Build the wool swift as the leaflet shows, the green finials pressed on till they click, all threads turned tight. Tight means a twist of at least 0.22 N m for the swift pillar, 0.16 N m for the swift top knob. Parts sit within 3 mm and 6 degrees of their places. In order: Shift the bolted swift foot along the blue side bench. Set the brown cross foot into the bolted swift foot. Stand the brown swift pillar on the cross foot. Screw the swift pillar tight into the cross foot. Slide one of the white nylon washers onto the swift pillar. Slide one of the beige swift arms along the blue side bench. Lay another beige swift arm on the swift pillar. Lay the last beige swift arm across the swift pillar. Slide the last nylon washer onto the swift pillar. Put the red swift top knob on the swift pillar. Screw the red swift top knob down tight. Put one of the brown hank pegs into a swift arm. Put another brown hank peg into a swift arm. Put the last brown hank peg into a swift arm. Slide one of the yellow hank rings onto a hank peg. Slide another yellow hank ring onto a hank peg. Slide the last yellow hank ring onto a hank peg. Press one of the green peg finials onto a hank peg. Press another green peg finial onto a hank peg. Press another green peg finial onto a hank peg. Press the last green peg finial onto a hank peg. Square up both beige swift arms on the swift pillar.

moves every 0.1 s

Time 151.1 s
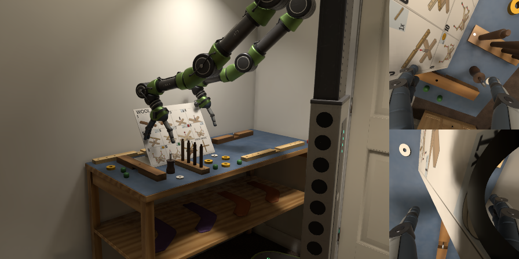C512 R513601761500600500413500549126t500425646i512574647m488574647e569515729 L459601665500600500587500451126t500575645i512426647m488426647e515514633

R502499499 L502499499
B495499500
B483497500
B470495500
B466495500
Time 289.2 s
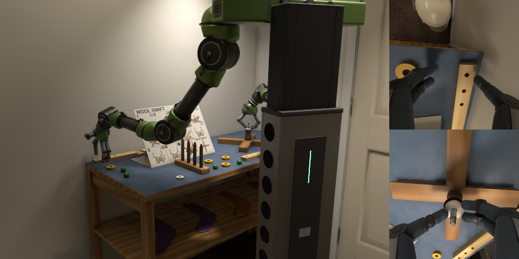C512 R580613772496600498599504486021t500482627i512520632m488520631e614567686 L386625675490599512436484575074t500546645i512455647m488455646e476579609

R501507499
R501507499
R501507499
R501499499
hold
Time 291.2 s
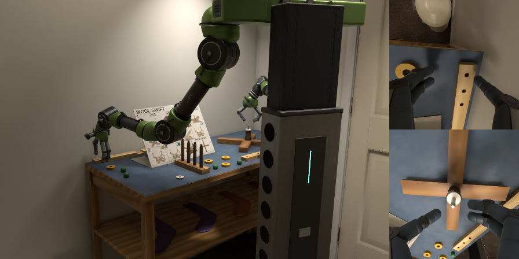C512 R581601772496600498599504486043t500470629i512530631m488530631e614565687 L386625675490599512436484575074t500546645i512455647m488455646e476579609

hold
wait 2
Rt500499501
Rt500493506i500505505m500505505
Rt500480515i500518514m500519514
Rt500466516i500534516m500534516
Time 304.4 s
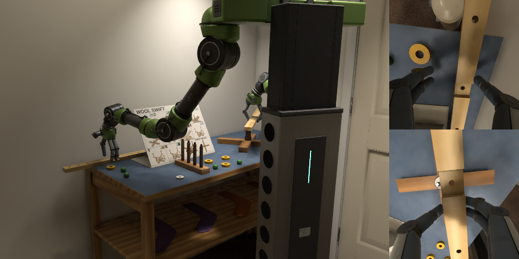C512 R585595760502600508596500471033t500475644i512526647m488526646e615578673 L395626678500600500434500575075t500546645i512455647m488455647e477578613

hold
R499499500500500499500
R497499500
R495500501499500498500
R495500501
R494501501498500498500
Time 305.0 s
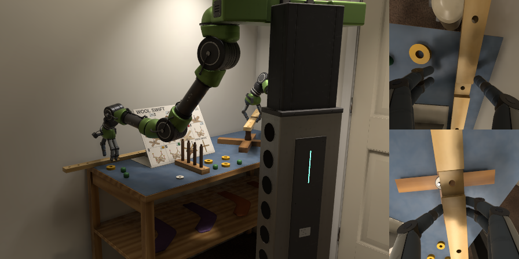C512 R584596760504600507596499471033t500475644i512526647m488526646e614577674 L395626678500600500434500575075t500546645i512455647m488455647e477578613

R494500501
R494500501498500499500
R494501501499500499500
R495501501499500499500
R495501501
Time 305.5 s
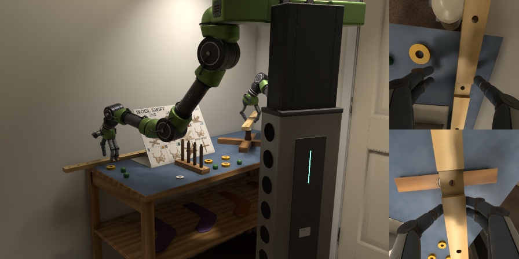C512 R581597761505600504596496471033t500475644i512526647m488526646e612575676 L395626678500600500434500575075t500546645i512455647m488455647e477578613

R495500501
R494500501
R494500501
R494500500
R494500500
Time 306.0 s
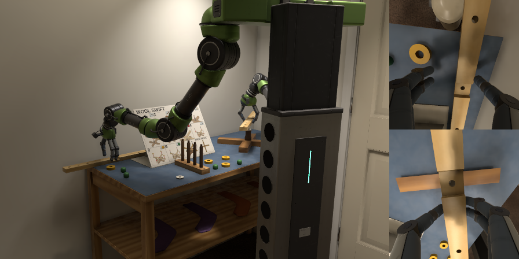C512 R579597761506600504596496471033t500475644i512526647m488526646e611575677 L395626678500600500434500575075t500546645i512455647m488455647e477578613

R495501500
R496502500
R498504500
R500505499
R501506499t500532486i500471488
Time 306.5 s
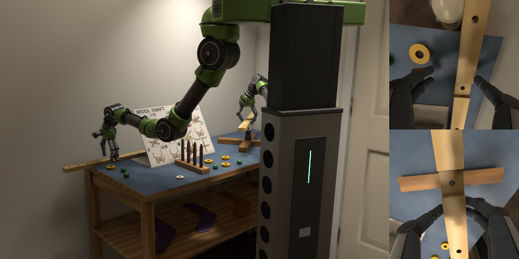C512 R577598762506600504596496471033t500475644i512526647m488526646e610574676 L395626678500600500434500575075t500546645i512455647m488455647e477578613

R501506499
R501506499
R501506499
R501506499
R501506499
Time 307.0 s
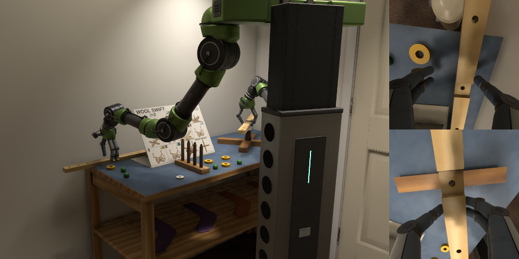C512 R577602762505600504596496471033t500475645i512526647m488526646e611575675 L395626678500600500434500575075t500546645i512455647m488455647e477578613

R501506499
R501506499
R501506499
R501505499
R501505499
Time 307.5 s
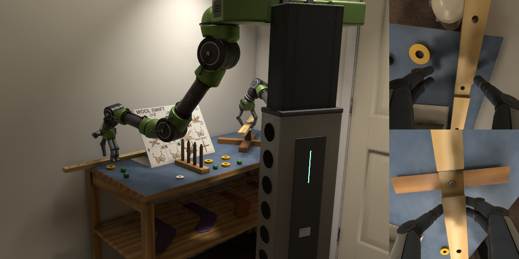C512 R577605762505600504596496471033t500475645i512526647m488526646e611576675 L395626678500600500434500575075t500546645i512455647m488455647e477578613

R501506499
R501506499
R501506499
R501506499
R501506499
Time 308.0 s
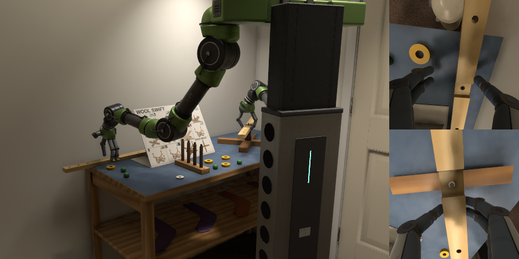C512 R577607762505600504596496471033t500475645i512526647m488526646e611576674 L395626678500600500434500575075t500546645i512455647m488455647e477578613

R501505499
R501503499
hold
hold
hold
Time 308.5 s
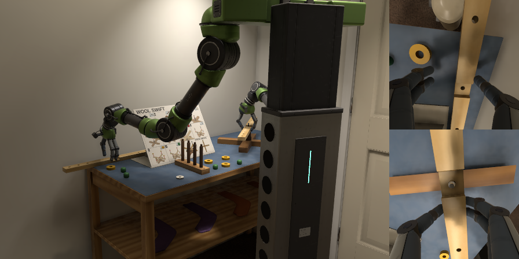C512 R577609762505600504596496471033t500475645i512526647m488526646e611577674 L395626678500600500434500575075t500546645i512455647m488455647e477578613

R501500499500499500500t500517495i500485495m500485496
R501500499500498500500t500499500i500499500m500499500
R501500499500499500500t500499500i500501500m500501500
R501499500500501500500t500498500i500503500m500503500
R500492500t500497500i500503500m500504500
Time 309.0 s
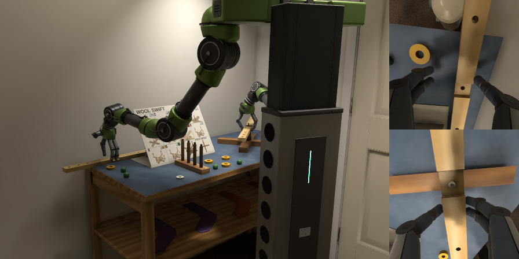C512 R577609762506600504596496472038t500473645i512528647m488528647e611577674 L395626678500600500434500575075t500546645i512455647m488455647e477578613

R500484499t500492500i500508500m500508500
R500478499t500489500i500510500m500509500
R500478498i500508500
R501484499
R501491499
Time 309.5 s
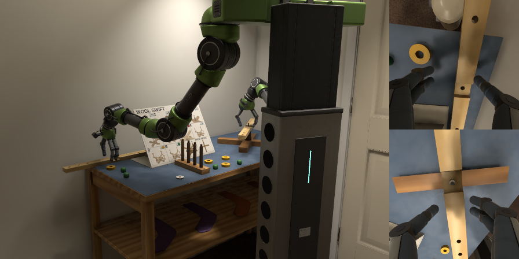C512 R577603762506600504596496471058t500462645i512537647m488537647e611576675 L395626678500600500434500575075t500546645i512455647m488455647e477578613

hold
hold
hold
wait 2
Lt500514500i500519500m500519500
Li500514502m500515502
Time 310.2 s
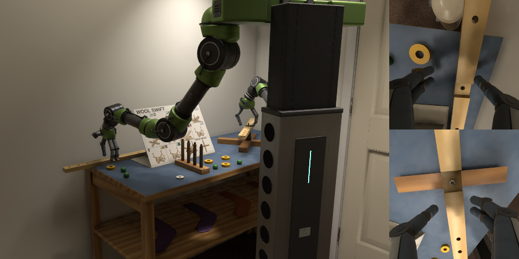C512 R577602762506600504596496471060t500461645i512538647m488538647e611575675 L395626678500600500434500575075t500547645i512455647m488455647e477578613

Li500514502m500514502
Li500514501m500514501
Li500515500m500516500
Li500516499m500517499
Li500515498m500515498
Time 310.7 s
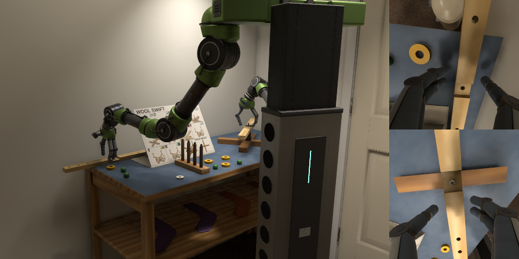C512 R577602762506600504596496471060t500461645i512538647m488538647e611575675 L395626678500600500434500575061t500560645i512481648m488482649e477578613

hold
hold
hold
hold
L501508500i500501500
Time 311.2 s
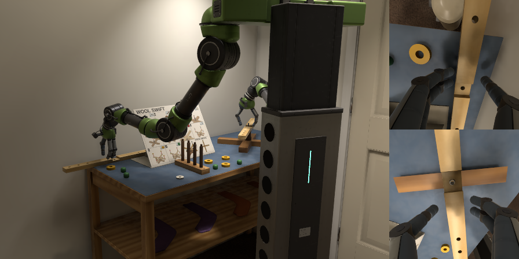C512 R577602762506600504596496471060t500461645i512538647m488538647e611575675 L395626678500600500434500575051t500560645i512491647m488492647e477578613

L501517500
L501521500
L501518500
L501511500
hold
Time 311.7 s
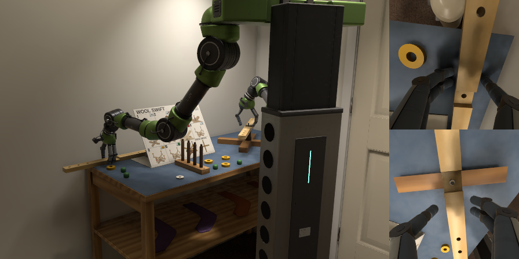C512 R577602762506600504596496471060t500461645i512538647m488538647e611575675 L395632678500600500434500575051t500560645i512492647m488492647e477578613

hold
hold
hold
Lt500481500i500512492m500498500
Lt500472500i500515491m500509494
L501499499i500514491m500513492
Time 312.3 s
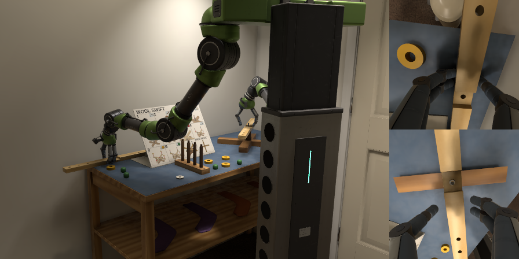C512 R577602762506600504596496471060t500461645i512538647m488538647e611575675 L395633678500600500434500575035t500548646i512496643m488495644e477578613

Lt500470497i500517489
Lt500465494i500520487m500509495
L501499499500500499500t500466494
Li500521487m500510495
Lt500469494i500523486m500512494
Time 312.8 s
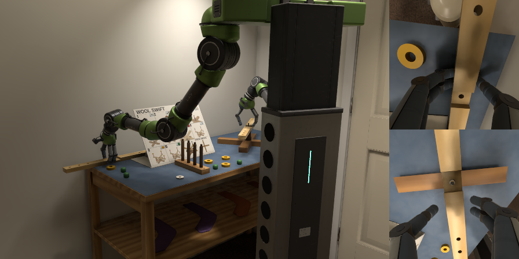C512 R577602762506600504596496471060t500461645i512538647m488538647e611575675 L395633678500600500434500575034t500545646i512495643m488494644e477578613

hold
hold
L501490499502500498500
L500482498503500497500
L499474498505500496500
L499472498505500495500
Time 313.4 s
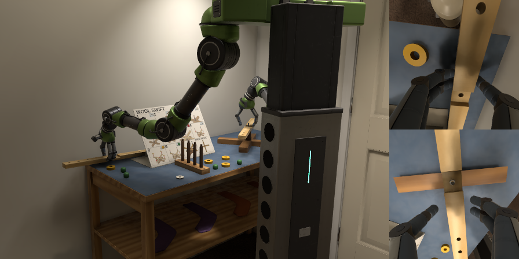C512 R577602762506600504596496471060t500461645i512538647m488538647e611575675 L395628678503600503434500575034t500545646i512495643m488494644e476577613

L500477498
hold
hold
L501496500
hold
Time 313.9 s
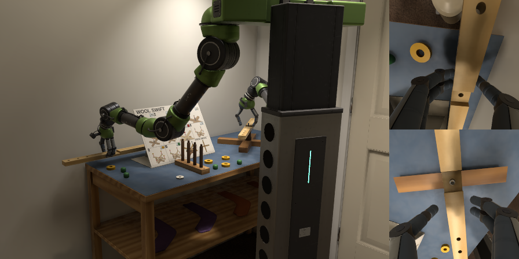C512 R577602762506600504596496471060t500461645i512538647m488538647e611575675 L395624678506600505434500575034t500545646i512495643m488494644e474577612

L501498500501500500500
hold
L501498499
Lm500510493
Lm500515491
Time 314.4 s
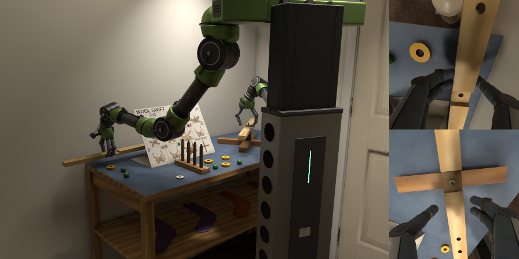C512 R577602762506600504596496471060t500461645i512538647m488538647e611575675 L395624678506600506434500575034t500545646i512495643m488494644e474577612

hold
hold
hold
hold
hold
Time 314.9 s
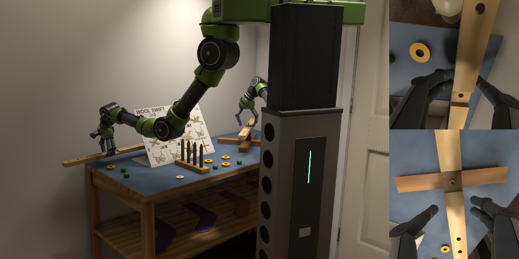C512 R577602762506600504596496471060t500461645i512538647m488538647e611575675 L395624678506600506434500575034t500545646i512495643m488494644e474577612

hold
hold
hold
R501488499 L497489491502499503500
R501477499 L492480482503498506500
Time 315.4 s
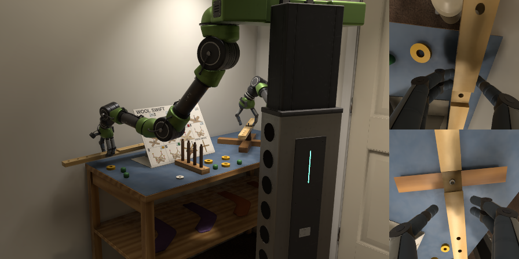C512 R577601762506600504596496471060t500461645i512538647m488538647e611575675 L394623677505600506433498575034t500545646i512495643m488494644e474577612

R501470499 L485470474505497509500
R501470499 L481466471505496511500
R501479498 L481468474505496510500
R501488499 L483473479504496509500
L489482487
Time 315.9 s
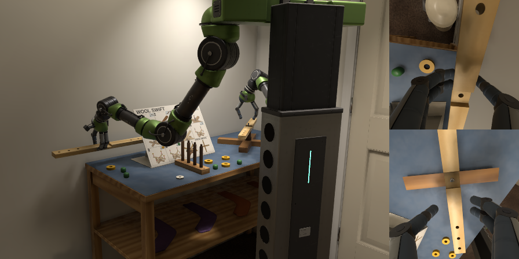C512 R576592761506600504596496471060t500461645i512538647m488538647e610573678 L388613669493599512431486571034t500545646i512495643m488494644e476580606

hold
hold
L501496498
hold
hold
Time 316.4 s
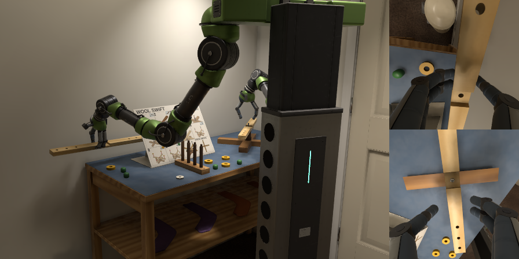C512 R576592762506600504596496471060t500461645i512538647m488538647e610573678 L386611667490599513431484570034t500545646i512495643m488494644e476580606

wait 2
R502498499
R502495499e500494501 L501494500e499494501
R502489499e500489501 L501488500e499489501
R501483500e500482501 L501481499e499482501
R501477499e500476501 L502475499e499477501
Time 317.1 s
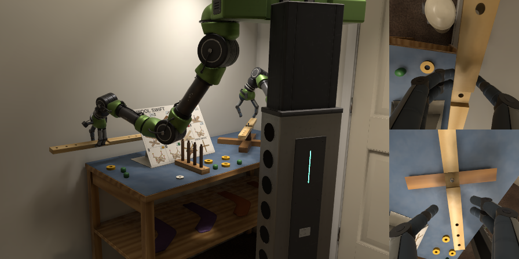C512 R577588762506600504596496471060t500461645i512538647m488538647e610570678 L386608667490599513431484570034t500545646i512495643m488494644e476578606

R501471499e499472502 L502469499e499472501
R501466499e499468503 L502464499e498470502
R502465499e499468503 L501464499e498469502
R502467499e499468503 L501466499e498469502
R502469499e500469502 L501468499e499469501
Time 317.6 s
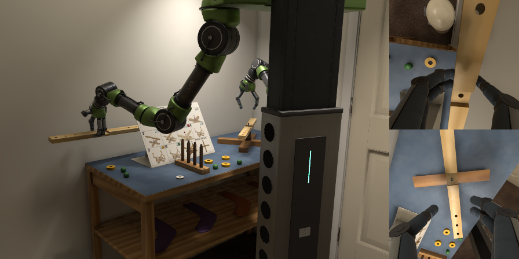C512 R577576762506600504596496471060t500461645i512538647m488538647e610559679 L386595667490599513431484570034t500545646i512495643m488494644e476567606

R501469499e499468502 L501467500e499469502
R501470499e500469502 L501468500e499469501
R501470499e499469502 L501468500e499469501
R502469499e500469502 L502468499e499470501
R502470499e500469502 L502468499e499470501
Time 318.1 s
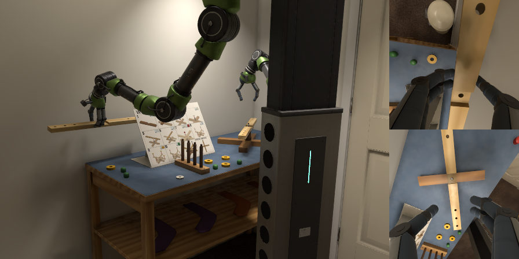C512 R576564762506600504596496471060t500461645i512538647m488538647e610548679 L386583667490599513431484570034t500545646i512495643m488494644e476556606

R502470499e500469502 L502468499e499470501
R502471499e500470501 L501469499e499470501
R501471499e499470502 L501469499e499470501
R501472499e500470501 L501470499e499470501
R501471499e500469501 L501470499e499470501
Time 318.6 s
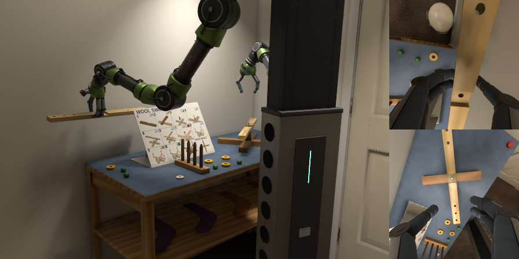C512 R576553762506600504596496471060t500461645i512538647m488538647e610536679 L386572667490599513431484570034t500545646i512495643m488494644e476544606

R502470499e500469502 L502469499e499469501
R502470499e500469502 L502469499e499469501
R502470499e500469502 L502468499e499469501
R502470499e499469502 L502468500e499469502
R501469499e499469502 L502468500e499469502
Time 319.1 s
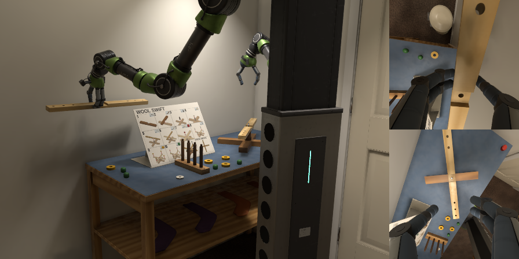C512 R577542762506600504596496471060t500461645i512538647m488538647e610525679 L386561667490599513431484570034t500545646i512495643m488494644e476533606

R501470499e499469502 L501468500e499469502
R501472500e500470501 L501470499e499470501
R502477499e500471500 L501475499e500471501
R502483499e500477500 L502481499e500477500
R502489499 L502488499
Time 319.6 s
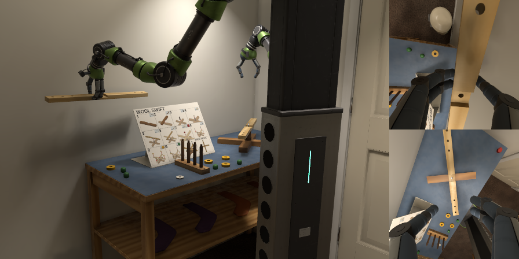C512 R576533762506600504596496471060t500461645i512538647m488538647e610514678 L386552667490599513431484570034t500545646i512495643m488494644e476522606

hold
hold
hold
hold
hold
hold
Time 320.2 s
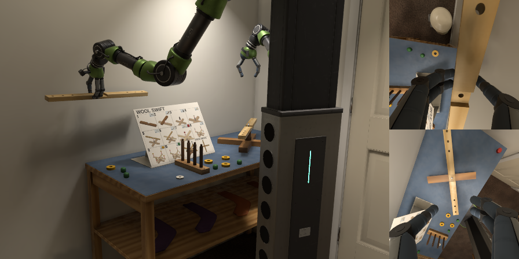C512 R576532762506600504596496471060t500461645i512538647m488538647e610513678 L386551667490599513431484570034t500545646i512495643m488494644e476520606

B501496502
B502488506
B504478511
B506468515
B508459519
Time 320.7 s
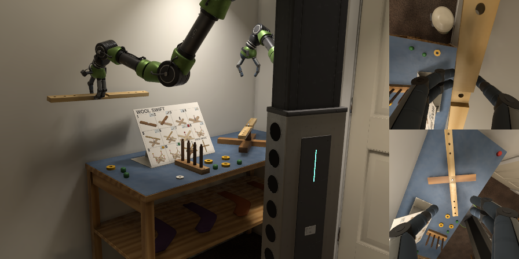C512 R577531765506600504596495474060t500461645i512538647m488538647e614513684 L390551665490599513429484568034t500545646i512495643m488494644e483521607

B510451523
B512445527
B513439530
B514436532
B515433533
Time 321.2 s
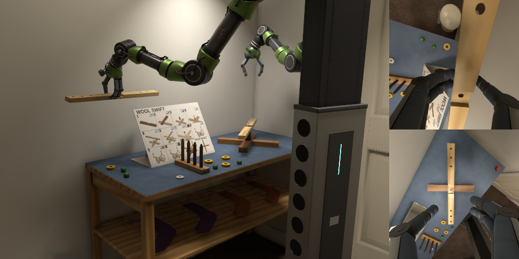C512 R585532782505600505599496484060t500461645i512538647m488538647e629513703 L408551663489599511422484561034t500545646i512495643m488494644e506520614

B515432533
B514432533
B514434532
B514438531
B512443529
